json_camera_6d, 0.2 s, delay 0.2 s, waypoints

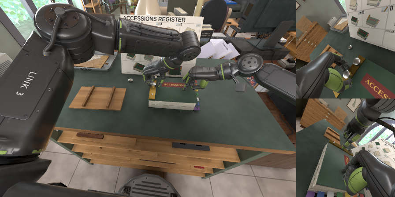R 170 -44 526, -34 53 78, -88 -46 -7, 0, tips 21 44 80, 16 53 126, 6 44 75, -10 40 66, -20 34 61. L 27 -69 529, 0 66 75, 89 35 -30, 28, tips 15 -25 124, 24 -68 125, 6 -68 125, -10 -40 66, -21 -39 59. Base. Head 7 49. Camera 436, 0 -66 -75
{"right": {"position": [0.170, -0.044, 0.526], "rotation": [-0.325, 0.711, -0.623, -0.883, -0.464, -0.068], "gripper": 0.000, "thumb": [0.021, 0.044, 0.080], "index": [0.016, 0.053, 0.126], "middle": [0.006, 0.044, 0.075], "ring": [-0.010, 0.040, 0.066], "little": [-0.020, 0.034, 0.061]}, "left": {"position": [0.027, -0.069, 0.529], "rotation": [0.463, -0.666, 0.584, 0.886, 0.350, -0.303], "gripper": 0.028, "thumb": [0.015, -0.025, 0.124], "index": [0.024, -0.068, 0.125], "middle": [0.006, -0.068, 0.125], "ring": [-0.010, -0.040, 0.066], "little": [-0.021, -0.039, 0.059]}, "base": [0.000, 0.000, 0.000], "head": [0.120, 0.852]}

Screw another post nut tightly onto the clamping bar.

{"right": {"position": [0.171, -0.036, 0.533], "rotation": [-0.326, 0.711, -0.623, -0.890, -0.452, -0.051], "gripper": 0.000, "thumb": [0.021, 0.044, 0.080], "index": [0.017, 0.049, 0.125], "middle": [0.006, 0.043, 0.074], "ring": [-0.010, 0.040, 0.066], "little": [-0.020, 0.034, 0.061]}, "left": {"position": [0.027, -0.068, 0.529], "rotation": [0.462, -0.665, 0.587, 0.887, 0.348, -0.304], "gripper": 0.022, "thumb": [0.015, -0.029, 0.124], "index": [0.024, -0.065, 0.125], "middle": [0.006, -0.064, 0.125], "ring": [-0.010, -0.040, 0.065], "little": [-0.021, -0.039, 0.060]}, "base": [0.000, 0.000, 0.000], "head": [0.120, 0.852]}
